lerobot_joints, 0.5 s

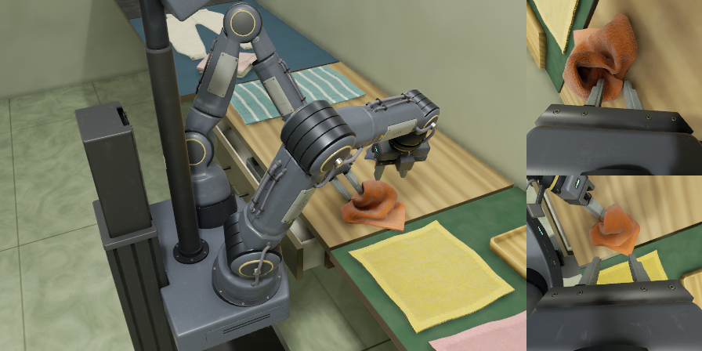R joints 15 13 28 100 -7 63 -60, 435 -139 324, 10 36 -93, 97 -26 0, 50. L joints -21 32 -3 127 -27 -9 -96, 435 8 164, 44 -48 -76, -52 56 -65, 34. Torso joints 419. Base. Camera -197 -929 1032, 30 75 -59, 92 -39 -4
{"right_j1.pos": 14.5, "right_j2.pos": 12.7, "right_j3.pos": 28.4, "right_j4.pos": 100.2, "right_j5.pos": -6.8, "right_j6.pos": 62.8, "right_j7.pos": -60.1, "right_grip.pos": 46, "left_j1.pos": -21.0, "left_j2.pos": 32.0, "left_j3.pos": -3.3, "left_j4.pos": 127.1, "left_j5.pos": -26.9, "left_j6.pos": -8.7, "left_j7.pos": -95.8, "left_grip.pos": 31, "t1.pos": 419.3, "forward.pos": 0.0, "left.pos": 0.0, "turn_left.pos": 0.0}

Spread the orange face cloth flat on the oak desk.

{"right_j1.pos": 14.5, "right_j2.pos": 12.7, "right_j3.pos": 28.4, "right_j4.pos": 100.1, "right_j5.pos": -6.8, "right_j6.pos": 63.0, "right_j7.pos": -60.1, "right_grip.pos": 46, "left_j1.pos": -21.5, "left_j2.pos": 32.8, "left_j3.pos": -3.7, "left_j4.pos": 126.6, "left_j5.pos": -26.6, "left_j6.pos": -9.2, "left_j7.pos": -95.8, "left_grip.pos": 22, "t1.pos": 418.9, "forward.pos": -0.1, "left.pos": 0.1, "turn_left.pos": 0.0}
